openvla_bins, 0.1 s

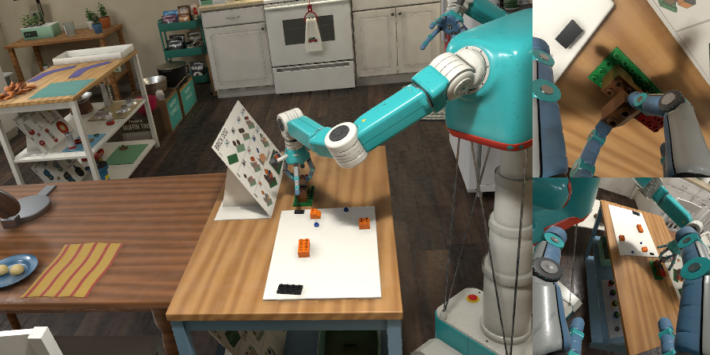R 578 -444 1802, -42 81 -40, -66 3 75, 126, tips 0 -73 123, 72 0 123, 0 72 123, -72 0 123. L 111 3 1801, 16 82 54, -98 5 22, 25, tips 0 18 122, 85 0 117, 0 -20 122, -76 0 122. Base. Camera 912, -14 -88 -45

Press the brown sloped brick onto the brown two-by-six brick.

128 128 128 128 128 128 255 128 128 128 128 128 128 128 128 128 128 128 128 128 131 129 128 128 128 20 128 128 128 128 128 128 128 128 128 128 128 128 128 128 128
